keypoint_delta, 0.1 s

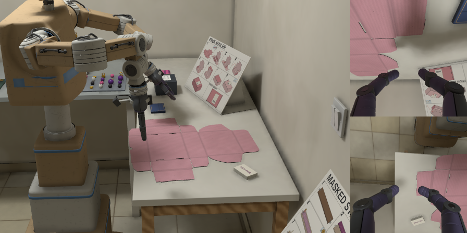R -113 734 1518, 7 100 2, -8 -1 100, 34, tips 0 -25 146, 0 25 147. L -21 825 2088, 61 79 8, -13 0 99, 34, tips 0 26 146, 0 -25 146. Base. Camera 960, 0 41 91, 100 1 0

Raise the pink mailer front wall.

R541541540552493507543491515i500500500 L500500500500501505501501496t500501499i500500500 B500500500
